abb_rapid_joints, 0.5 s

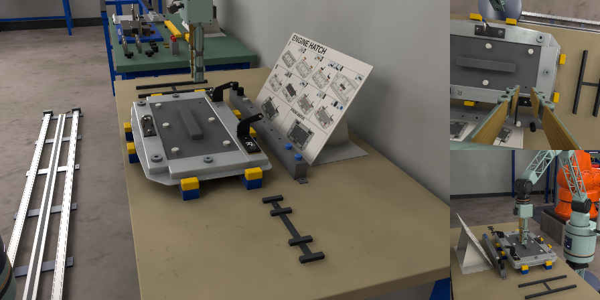R joints -28 34 95 0 52 29, 728 375 164, -1 0 -100, 1 100 0, 32. Torso joints 22. Camera 468 -842 558, 24 84 -48, 96 -28 0
MoveAbsJ [-28.2,34.2,94.7,0.3,51.9,28.7], vmax, fine, tool0;
g_MoveTo 32.5;
Set_torso [21.6];

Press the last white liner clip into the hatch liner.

MoveAbsJ [-23.9,43.8,75.2,0.0,60.9,24.1], vmax, fine, tool0;
g_MoveTo 33.0;
